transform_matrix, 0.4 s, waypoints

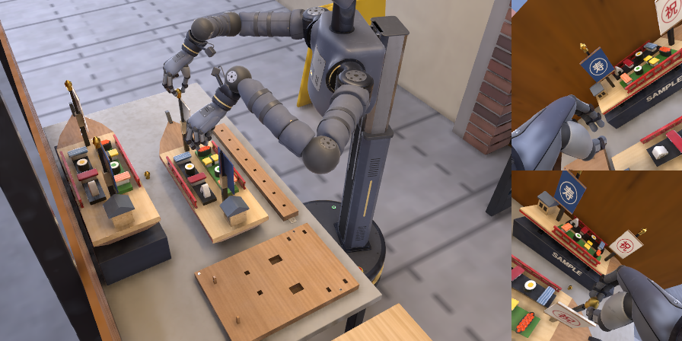R 592 -34 316, 5 -2 -100, 94 35 3, 14, tips 16 32 124, 24 61 125, 6 61 125, -10 43 56, -22 42 51. L 535 291 336, 8 1 -100, -93 -35 -8, 13, tips 15 -33 124, 24 -61 125, 6 -61 125, -10 -40 66, -21 -39 59. Base. Camera 528 1386 1205, -10 -73 -67, -99 15 -1
right matrix: -0.346 0.937 0.045 0.592 0.937 0.348 -0.024 -0.034 -0.038 0.034 -0.999 0.316; gripper: 0.014; thumb: 0.016 0.032 0.124; index: 0.024 0.061 0.125; middle: 0.006 0.061 0.125; ring: -0.010 0.043 0.056; little: -0.022 0.042 0.051
left matrix: 0.353 -0.932 0.085 0.535 -0.935 -0.354 0.006 0.291 0.025 -0.081 -0.996 0.336; gripper: 0.013; thumb: 0.015 -0.033 0.124; index: 0.024 -0.061 0.125; middle: 0.006 -0.061 0.125; ring: -0.010 -0.040 0.066; little: -0.021 -0.039 0.059
base: 0.000 0.000 0.000

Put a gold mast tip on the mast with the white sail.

right matrix: -0.346 0.937 0.047 0.591 0.937 0.347 -0.026 -0.034 -0.041 0.035 -0.999 0.306; gripper: 0.001; thumb: 0.017 0.048 0.119; index: 0.022 0.054 0.123; middle: 0.006 0.052 0.122; ring: -0.010 0.044 0.055; little: -0.021 0.040 0.052
left matrix: 0.345 -0.934 0.090 0.535 -0.938 -0.346 0.003 0.290 0.028 -0.086 -0.996 0.336; ring: -0.010 -0.040 0.065
base: 0.000 0.000 0.001
